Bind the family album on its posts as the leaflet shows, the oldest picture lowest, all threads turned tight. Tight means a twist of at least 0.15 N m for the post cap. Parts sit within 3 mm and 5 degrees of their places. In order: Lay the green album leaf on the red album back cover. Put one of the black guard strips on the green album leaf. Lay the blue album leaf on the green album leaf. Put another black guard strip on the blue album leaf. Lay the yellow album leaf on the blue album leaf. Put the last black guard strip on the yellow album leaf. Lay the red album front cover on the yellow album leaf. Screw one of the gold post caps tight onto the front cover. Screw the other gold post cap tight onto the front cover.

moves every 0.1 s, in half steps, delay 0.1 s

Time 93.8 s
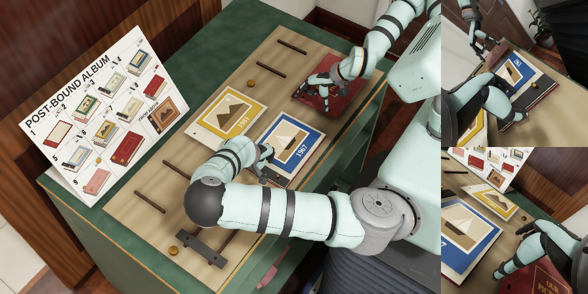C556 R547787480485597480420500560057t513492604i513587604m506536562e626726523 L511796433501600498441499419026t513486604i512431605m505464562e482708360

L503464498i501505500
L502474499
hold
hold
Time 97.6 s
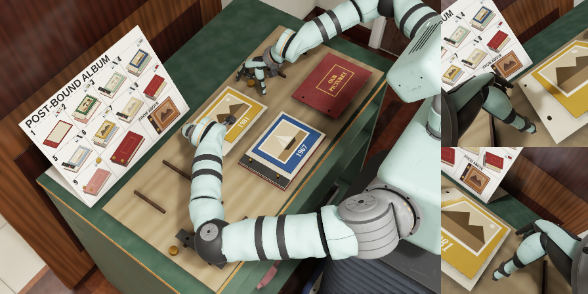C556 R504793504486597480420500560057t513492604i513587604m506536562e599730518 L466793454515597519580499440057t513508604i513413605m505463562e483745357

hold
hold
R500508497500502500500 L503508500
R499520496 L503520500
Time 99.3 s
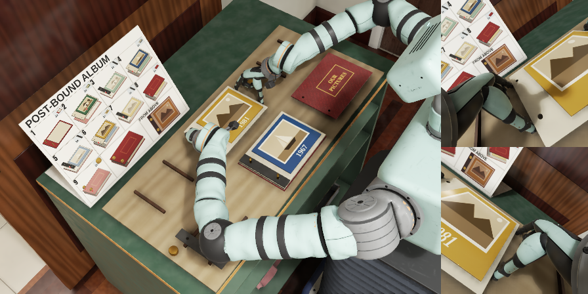C556 R502801502485597481420500560057t513492604i513587604m506536562e596737516 L468801456515597519579500439057t512508604i513414605m505463562e485750359

R499490493 L507490502
R501474494 L506474501
R500458497500500500500 L504458502t503500500
R500456497t503499500 L504458502
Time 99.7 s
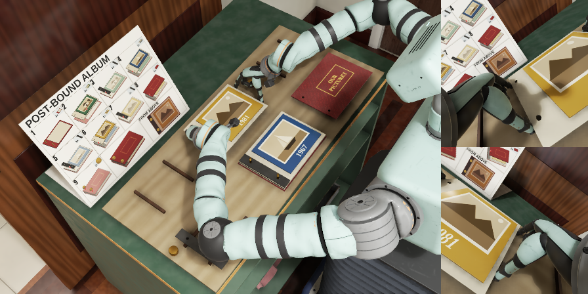C556 R502798501485597481420500561057t511492604i511587604m506536562e596735516 L468798457514597519580500439057t510508604i512414605m505463562e485749359

R502464496 L504464499t504500500i502500500
R501476494t504499500i502499500 L504476499
Lt504500500
Rt505500500i503500500 Lt505500500i503498500
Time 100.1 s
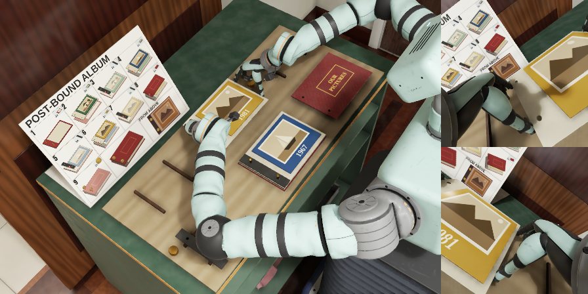C556 R502792501486597481420500561057t511491604i512586604m506536562e597732517 L468792457514597519580500439056t511508603i512415605m505463562e483746359

Lt505499500i503497499
Ri503500500 Lt505499500i503497499
Rt505500501i503498501 Lt505498500
Ri503496501 Lt505497500i502497499
Rt506501501i503495502 L504496502t506497501
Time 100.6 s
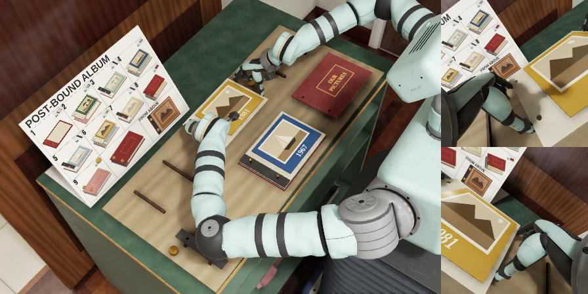C556 R502792501486597481420500561057t511491604i512586604m506536562e597731517 L468792457514597519580500439056t512507603i513415605m505463562e483746359

Ri503494502 Lt506497501
Ri503494502
Ri503493502 Li503497499
Rt505502501i503493502 Lt507498501
Ri503493502 Lt507498500i502496499
Ri503493501 Li502496499
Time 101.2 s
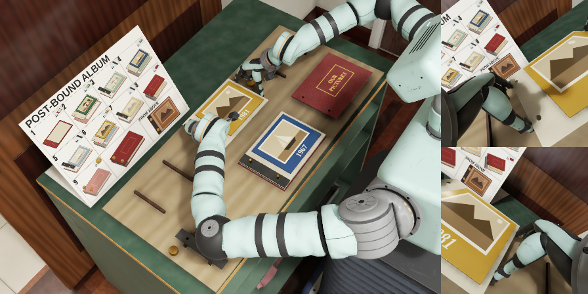C556 R502792502486597481421500561056t513490604i513581606m506536562e597731517 L468792457515597519579500439055t512506603i513414605m505463562e483746359

Rt504503501i503494501 Lt507498500
R505494491t504503501 L510494500
R513492485t504503501 L519492492t508499501
R528490474t504503501 L534490481i502500500
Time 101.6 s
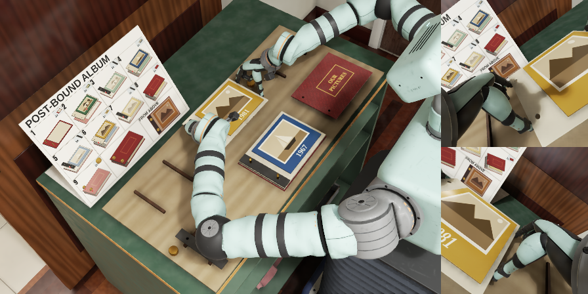C556 R502792501486597481421500561053t513491604i513578606m506536562e597731517 L468792456515597519579500439055t512505603i513411604m505463562e483746359

R543488461 L549488469t509499501i502501500
R557488453t504503501e529490511 L563488461t509499500
R565490447e529488511 L571490455
R570494443 L574494452i501500501
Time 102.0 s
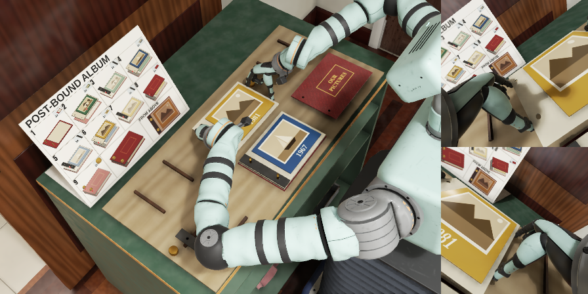C556 R511791495485597481421500561053t513492604i513578606m506536562e603730519 L478791450514597519579500439055t512505604i513412604m505463562e483746352

R571498442 L576496451
R570498443 L574496452i501501501e502498476
R568498444 L573498454t507500500
R560498451 L567500458
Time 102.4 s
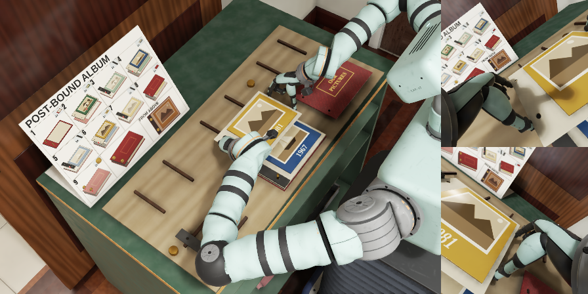C556 R527790484485597481421500561052t512492604i513578606m506536562e611729522 L493790439514597519579501439054t513505604i513412604m505463562e484746344

R549502459 L555502467t507499500
R538504468 L542504475t507499500i502501501
R526506475 L531504484t506499500
R516506482i503497501 L521506488
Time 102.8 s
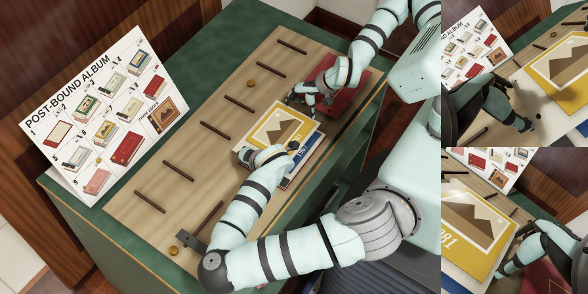C556 R538791476485597481421500561052t512492604i513578606m506536562e615731522 L504791431514597519579501439054t513505603i513413604m505463562e485747341

R510502487t505501500 L515504493i502501501
R507500489 L510500497
Lt506500500i502502501
hold
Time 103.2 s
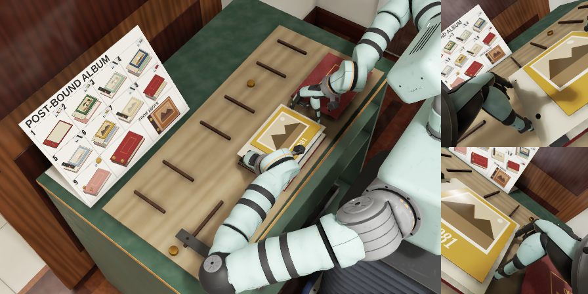C556 R541792474485597481421500561053t513492604i513578606m506536562e615733522 L507792429514597519579500439054t512505603i513413605m505463562e485749340

Rt505502500 Lt505499500
Rt505503501i503498500 Lt505499500
hold
Rt504504501i502499500
hold
Rt504504501i502498501
Rt505504501i502497501
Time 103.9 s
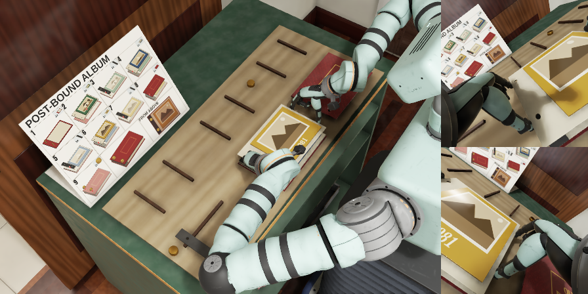C556 R541792474486597481421500561052t513494604i513580606m506536562e615733522 L507792429514597519579500439054t512505603i512413605m505463562e485749340

hold
R499498496t505503500 L507498502
R500504497t505502500 L508504501500498500500
R503508498500498500500t505502500 L510510503
R502508496 L510508503
R501504494 L506504501
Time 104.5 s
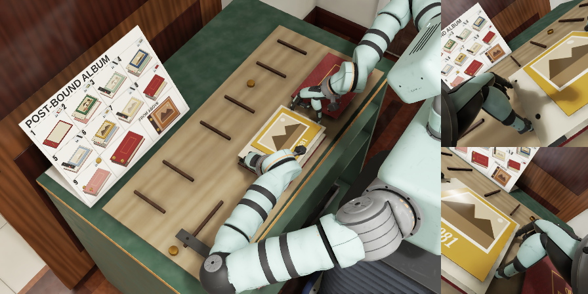C556 R541794474486597481420500560051t513494604i513579606m506536562e616733522 L508794429514597519580500440054t512505603i512413605m505463562e485750341

R501502492 L506502498i503501501
hold
R504498495 L507498502
R503498498 L506498505
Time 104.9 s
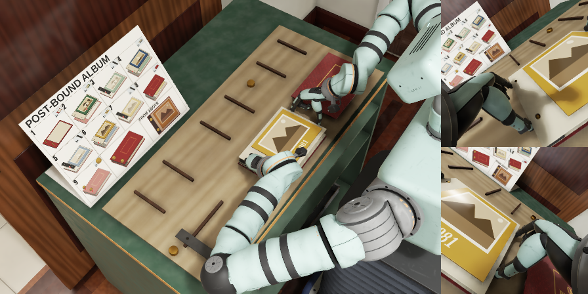C556 R541795474486597481420500560051t513494604i513579606m506536562e616734522 L508795429514597519580500440054t512505603i512413605m505463562e486751340

R498498501 L505498506
R496498501e494494499 L502498506
R495498496 L498498504i504500500
R495498494 L500498500
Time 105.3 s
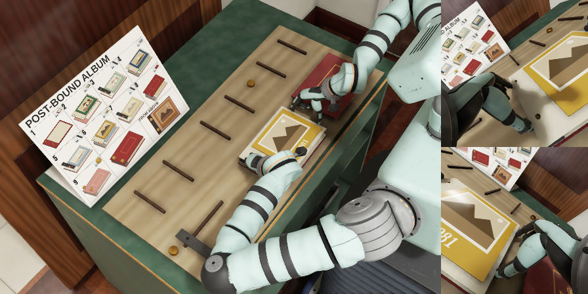C556 R541795475486597481420500560051t513494604i513579606m506536562e616734522 L508795430514597519580500440054t512505603i512414605m505463562e486751341

R498498491 L503498498
R501498492 L506500498
R502500493t506502500 L507502499
R504502495 L508502501
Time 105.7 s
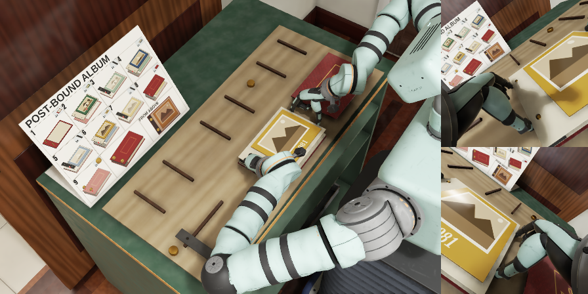C556 R541796474486597481420500560051t513494604i513579606m506536562e615734522 L508795429514597519580500440053t512505603i513415605m505463562e486751340

R502502496 L507500502i503498500
R499500498 L506500505
L505500504
R498498497 L502500503
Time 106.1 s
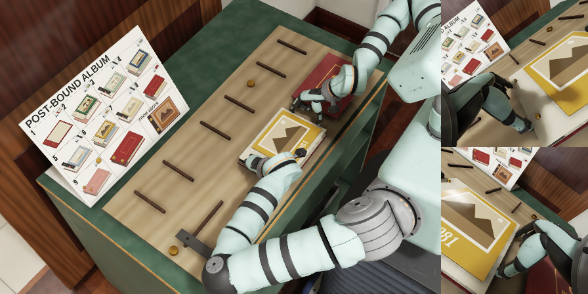C556 R542796475486597481420500560050t513495603i513579606m506536562e616735522 L508796429514597519580500440054t512505603i513413605m505463562e486752340

R496500495 L501500502
R498500494 L503500500
R499500493 L506502501
R501502494 L506502501
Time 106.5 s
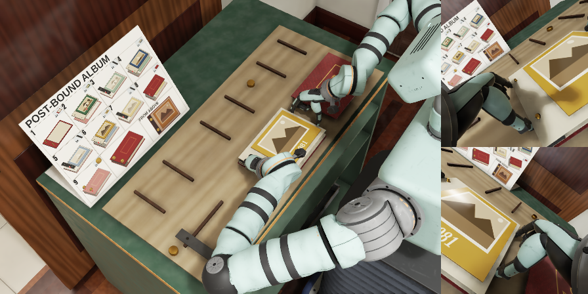C556 R541797475486597481420500560050t513495603i513579606m506536562e615735522 L508797429514597519580500440054t512505603i513413604m505463562e486752340

Ri502497500 L506500501
hold
Rt505501500 Li502501500
Rt504501500
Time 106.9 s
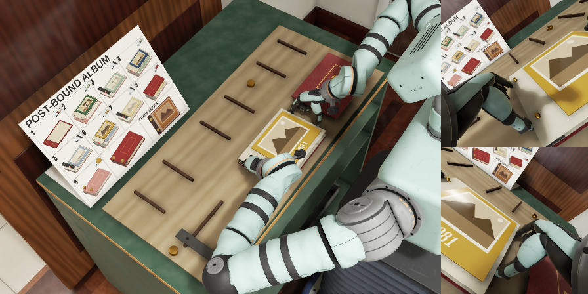C556 R541798475486597481420500560050t513495603i513579606m506536562e616735522 L508797429514597519580500440054t512504603i513413604m505463562e487752340

Ri501497501
Ri502496501
R501502494i501495501 L506504501t504500500
R501508494 L506508501
R500508497 L504510499
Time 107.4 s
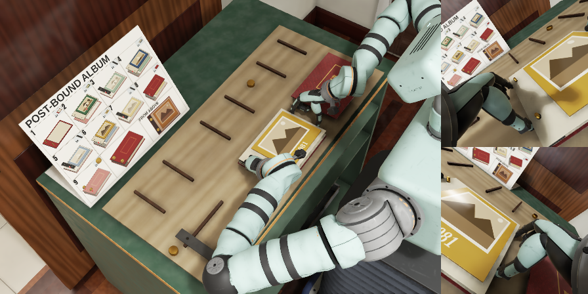C556 R541798475486597481420500560049t513495603i513578606m506536562e616736522 L508798429514597519580500440053t513505603i513415605m505463562e487752340

R503508500i502495501 L503512498i502498499
R505508504 L499512496
R508504507499500498500i501494501 L497508492i501497499
R509494508t502500500 L497496492
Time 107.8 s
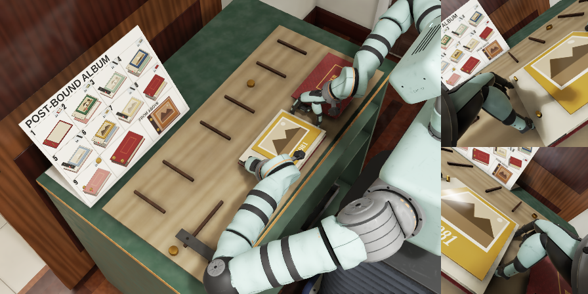C556 R542798475485597481420499560049t515496603i515579606m506536562e617736522 L508798428516597519580499440052t516504603i514416605m505463562e487752339

R509478508t500499500 L495474491i498497499
R510458510t497497501i498509499 L493458485t497503501
R515450513t496496501i498512498 L490450480e489454483
R517454512i498511497 L488454481
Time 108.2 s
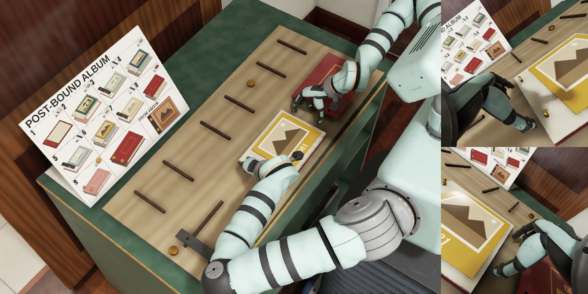C556 R543794477485597481420500560049t516494604i515575607m506536562e620732523 L506794426515597519580500440054t516505603i513414605m505463562e486749336

R514464512 L488464484t499501500
R507478509 L493478491
hold
hold
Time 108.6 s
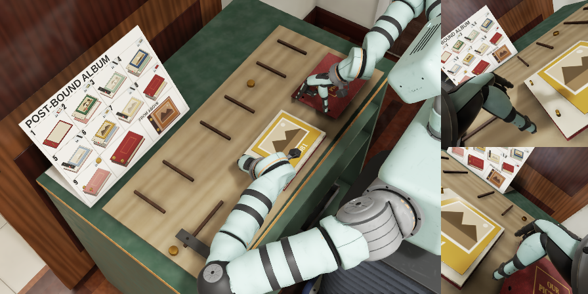C556 R546787480485597481420500560055t513492604i513583606m506536562e625726523 L504787423514597519580500440057t513508604i513413605m505463562e485741332

Ri500504499
hold
R503498498
hold
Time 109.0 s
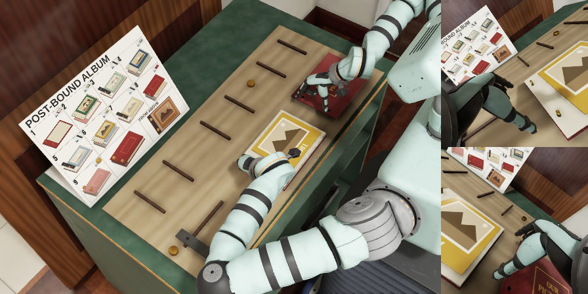C556 R546787480486597481420500560056t513492604i513585605m506536562e625726523 L503787423514597519580500440058t513508604i513413605m505463562e485741333

hold
L495498491501510502500t500496501i500502501
L487498480500520503500t500490501i500508501
L476498466499532506500t500486501i500512501
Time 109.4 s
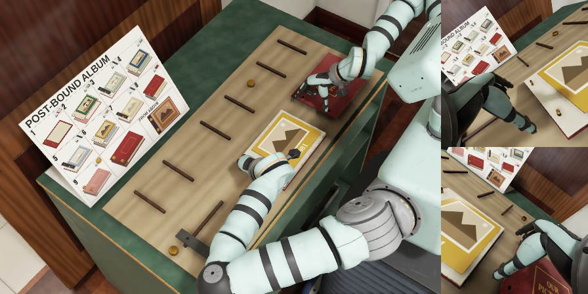C556 R546787480486597481420500560057t513492604i513587605m506536562e625726523 L503787423515597519578500438057t513508604i513413605m505463562e485740331

L467500455501544507500i500512500
L461500447499552508500t500491499i500510499
L458500446499556508500t500498500i500499500
L458500446499556508500t500489499i501511499m500500499
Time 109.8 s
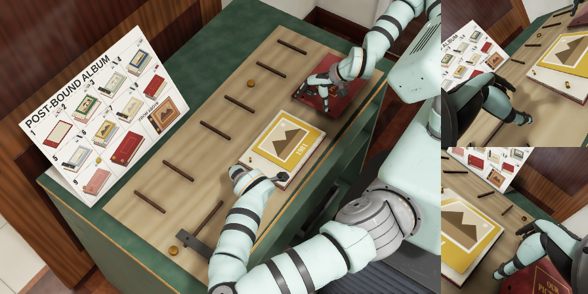C556 R546787480486597481420500560057t513492604i513587605m506536562e625726523 L496787413514598513555503416036t513494605i513428605m505463562e490729316

L457500445499556508500t500499500i500503500m501500500
L457498445499556508500t500498500i500504500m501500500
L457498445499554508500t500492499i500509499m500500499
L458500446499556508500t501478496i502522496m500500498
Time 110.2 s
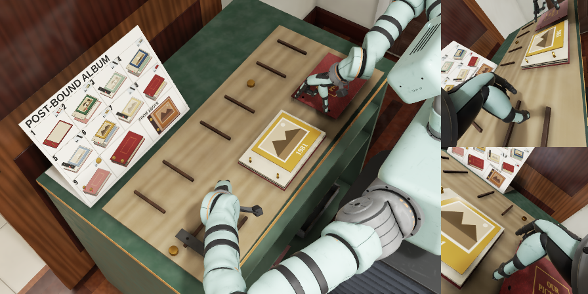C556 R546787480486597481420500560057t513492604i513587605m506536562e625726523 L487788401512599506515504401028t513489605i513433605m506463562e496718308

L461500447499558508500t500498500i500503500m499500500
L461498447500558510500t499507501i499491501
L463500445500556510500
L465502449497554510500m500500501
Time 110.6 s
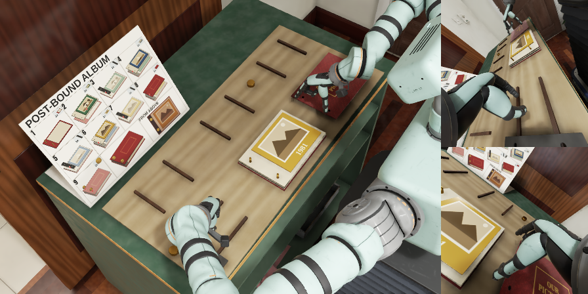C556 R546787480486597481420500560057t513492604i513587605m506536562e625726523 L477788389506600503473504404017t513481604i513441605m505464562e497718306

L469504453496548508500
L479510466496534505500
L490512480498520504500
L495510491497510502500
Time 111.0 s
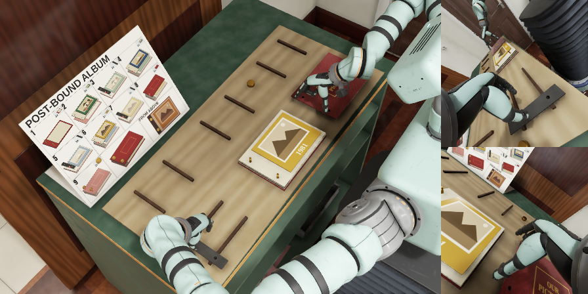C556 R546787480486597481420500560057t513492604i513587605m506536562e625726523 L470790379501600501442501418027t512488605i513433605m505464562e496721308

L500508497
hold
hold
hold
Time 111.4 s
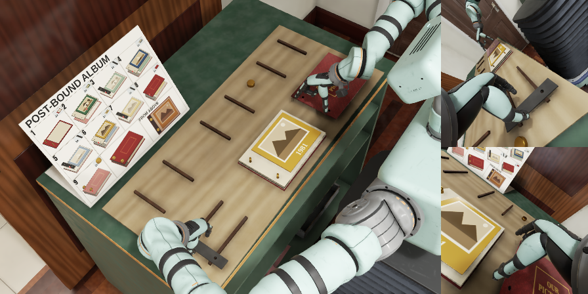C556 R546787480486597481420500560057t513492604i513587605m506536562e625726523 L469792378500600500439500421027t512488605i513433605m505464562e495723309

hold
hold
L502510499
L502522499
L503526500501500502500
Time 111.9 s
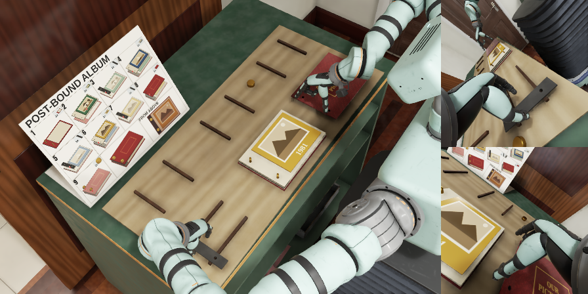C556 R546787480486597481420500560057t513492604i513587605m506536562e625726523 L469794378500600500439500421027t512488605i513433605m505464562e495723309

L503526500501498502500
L503520500e496510505
L502512499500500500500e496506505
Re494494499 L502504499e496504505
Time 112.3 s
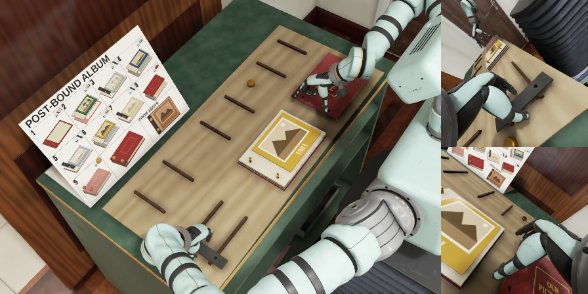C556 R546787480486597481420500560057t513492604i513587605m506536562e625726523 L469800378500600500439500421027t512488605i513433605m505464562e494726309

hold
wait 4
L503496500
hold
hold
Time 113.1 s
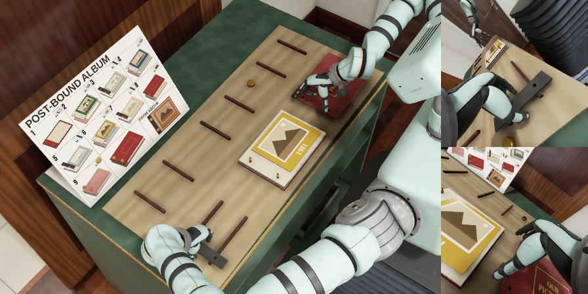C556 R546787480486597481420500560057t513492604i513587605m506536562e624725523 L469800378500600500439500421027t512488605i513433605m505464562e494727310

Lt500496500i500503500
Lt500493500i500505500
Li500505500
Lt500494500i500505500
Lt500494500i500505500
Lt500495500i500505500
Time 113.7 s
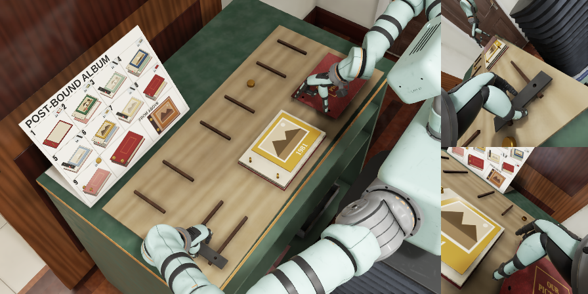C556 R546787480486597481420500560057t513492604i513587605m506536562e625725523 L469800378500600500439500421018t512482605i513438605m505464562e494726310

Lt500494500i500505500
Lt500497499i500503499
Lt501493498i501506498m500500499
Lt501490496i501510497m500500497
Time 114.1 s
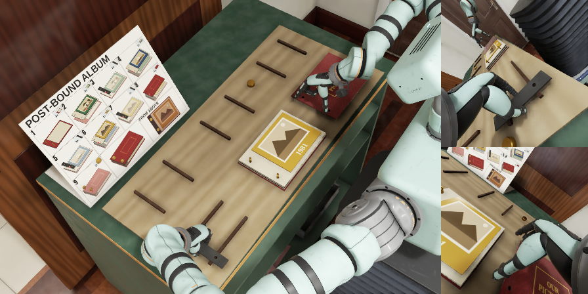C556 R546787480486597481420500560057t513492604i513587605m506536562e625725523 L469800378500600500439500421014t512478605i513441605m505464562e494726310

Lt501489497i501511498
L503492500i501511498m500500497
L504486502m500500497
L509476508
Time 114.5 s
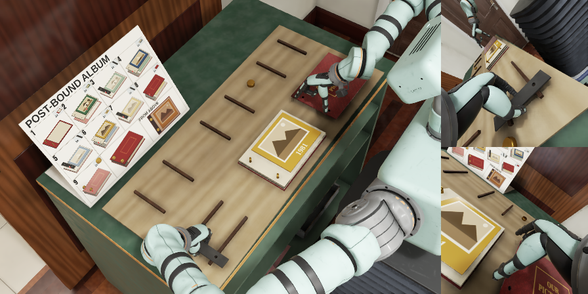C556 R546787480486597481420500560057t513492604i513587605m506536562e625725523 L469800378500600500439500421012t513478604i512442605m505463559e494726310

L515466516m500500497
L526460530
L537460545
L547470557m500500498
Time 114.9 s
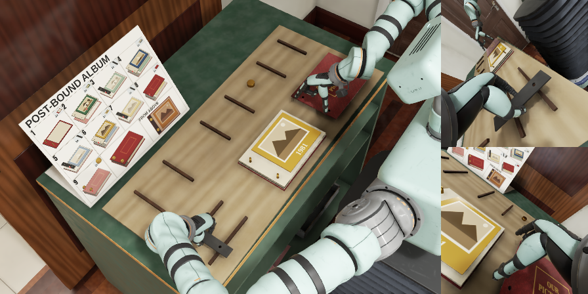C556 R546787480486597481420500560057t513492604i513587605m506536562e625725523 L473793383500600500439500421012t512478604i512442605m505463556e494724310

L554480567
L562490573
L565494577m500499498
L566496578e474518551
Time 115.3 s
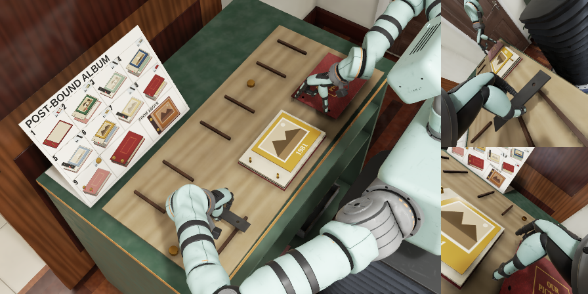C556 R546787480486597481420500560057t513492604i513587605m506536562e624725523 L485790399500600500439500421012t512478604i512442605m505463554e491725314

L566496578
L566496578
L563496578
L560498575503498500500
